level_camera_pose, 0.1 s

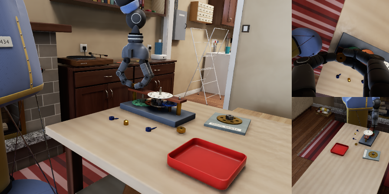R -38 193 881, 1 100 1, 93 0 -38, 15, tips 0 -21 158, 15 15 160, -15 17 160. Camera 278, 1 26 97, 100 -4 0
R490548470501600501593500462015t500500500i500500500m500500500

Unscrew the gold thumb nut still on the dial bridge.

R490548471501600501590500456015t500499500i500501500m500501500
